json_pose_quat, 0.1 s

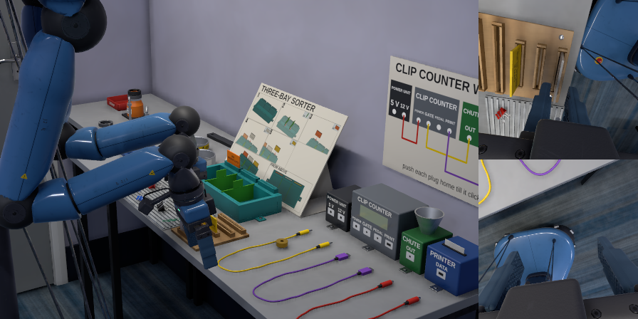R 303 -235 138, 21 0 -98, 0 -100 0, 94. L 365 86 93, 0 0 -100, -98 -19 0, 20. Base. Camera -109 -1547 851, 33 88 -35, 94 -35 0
{"right": {"position": [0.303, -0.235, 0.138], "rotation": [0.001, 0.995, 0.001, 0.104], "gripper": 0.094}, "left": {"position": [0.365, 0.086, 0.093], "rotation": [0.000, -0.772, 0.635, 0.002], "gripper": 0.020}, "base": [0.000, 0.000, 0.000]}

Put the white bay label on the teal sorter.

{"right": {"position": [0.303, -0.236, 0.139]}, "left": {"position": [0.364, 0.086, 0.077]}}
